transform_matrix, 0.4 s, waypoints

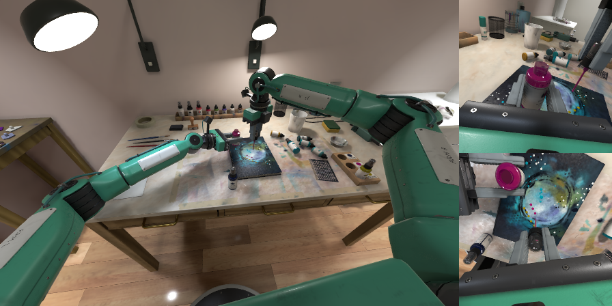R 627 -221 141, 0 0 -100, 48 -88 0, 22. L 697 -166 92, 27 -95 -17, -96 -28 2, 32. Base. Camera 139 -18 498, 74 -15 -66, -20 -98 0
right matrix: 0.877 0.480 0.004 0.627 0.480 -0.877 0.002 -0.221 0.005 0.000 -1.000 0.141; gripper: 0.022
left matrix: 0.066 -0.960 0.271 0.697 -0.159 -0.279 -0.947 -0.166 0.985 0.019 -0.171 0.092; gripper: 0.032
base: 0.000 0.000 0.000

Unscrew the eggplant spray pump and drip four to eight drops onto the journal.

right matrix: 0.877 0.480 0.004 0.624 0.480 -0.877 0.002 -0.224 0.005 0.000 -1.000 0.141; gripper: 0.000
left matrix: 0.066 -0.960 0.272 0.697 -0.159 -0.279 -0.947 -0.166 0.985 0.019 -0.171 0.092; gripper: 0.022
